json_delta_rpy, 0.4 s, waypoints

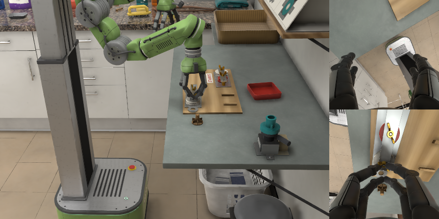R 482 -322 56, 3 -12 -99, 98 18 1, 6, tips 18 -11 146, 18 11 146, -18 4 146, -18 -6 146. L 362 145 167, 0 -2 -100, -52 -85 2, 126, tips 18 74 147, 18 -74 147, -18 -74 147, -18 74 147. Base. Camera 458 -1664 726, -6 88 -48, 100 5 -3

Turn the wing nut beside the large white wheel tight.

{"right": {"position": {"x": -10.1, "y": 1.5, "z": -4.0}, "rotation": {"roll": -0.2, "pitch": 0.4, "yaw": -34.2}, "grip": 0.00, "thumb": {"thumb_x": 0.2, "thumb_y": 12.4, "thumb_z": -5.3}, "index": {"index_x": 0.0, "index_y": -18.3, "index_z": -8.1}, "middle": {"middle_x": 0.0, "middle_y": -18.8, "middle_z": -10.1}, "ring": {"ring_x": 0.0, "ring_y": 16.7, "ring_z": -9.0}}, "left": {"position": {"x": 0.3, "y": -0.1, "z": 0.6}}, "base": {"forward": -0.4, "left": 0.0, "turn_left": 0.0}}
